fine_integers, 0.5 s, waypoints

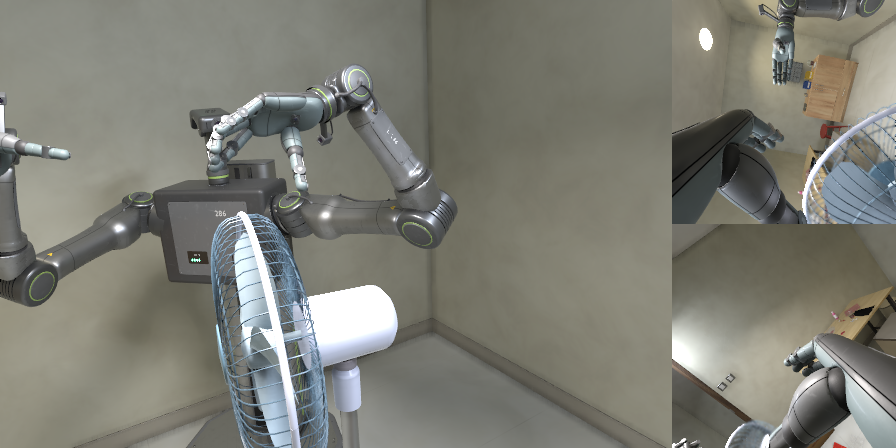R 705 50 1405, 6 98 -16, 100 -5 4, 114, tips 18 -13 147, 25 124 148, 5 125 149, -15 125 145, -33 123 122. L 619 413 1359, 75 5 -65, -34 88 -33, 114, tips 18 13 147, 25 -124 148, 5 -125 149, -15 -125 145, -33 -123 122. Camera 1268 730 1460, -92 -28 -26, -27 96 -7
70490,5028,140540,-13536,-13344,-11929,11420,1776,-1265,14699,2509,12407,14843,470,12464,14914,-1492,12507,14473,-3342,12295,12239,61855,41332,135853,-5868,22167,-2023,11420,1792,1264,14700,2508,-12412,14841,474,-12453,14909,-1491,-12513,14471,-3342,-12298,12237

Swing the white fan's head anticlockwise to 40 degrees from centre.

70496,5005,140532,-13519,-13350,-11937,11420,1774,-1264,14699,2510,12407,14843,469,12464,14914,-1494,12507,14473,-3343,12295,12239,64383,41620,131440,-7751,27024,-3562,11420,1789,1258,14701,2509,-12407,14843,474,-12448,14910,-1494,-12512,14472,-3344,-12295,12239
